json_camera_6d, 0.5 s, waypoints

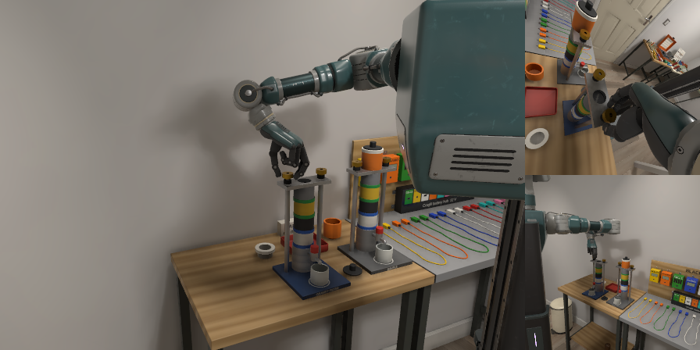R 65 -6 1037, 0 96 29, 97 7 -22, 32, tips 15 23 124, 24 70 125, 6 70 125, -10 40 66, -22 39 58. Base. Camera 595, -1 -96 -29
{"arm": {"position": [0.065, -0.006, 1.037], "rotation": [0.227, -0.277, 0.934, 0.974, 0.068, -0.216], "gripper": 0.032, "thumb": [0.015, 0.023, 0.124], "index": [0.024, 0.070, 0.125], "middle": [0.006, 0.070, 0.125], "ring": [-0.010, 0.040, 0.066], "little": [-0.022, 0.039, 0.058]}, "base": [0.000, 0.000, 0.000]}

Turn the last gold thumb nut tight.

{"arm": {"position": [0.065, -0.005, 1.038], "rotation": [-0.786, -0.173, 0.593, 0.618, -0.222, 0.754], "gripper": 0.031, "thumb": [0.014, 0.023, 0.124], "index": [0.024, 0.070, 0.125], "middle": [0.006, 0.069, 0.125], "ring": [-0.010, 0.040, 0.066], "little": [-0.022, 0.039, 0.059]}, "base": [0.000, 0.000, -0.001]}
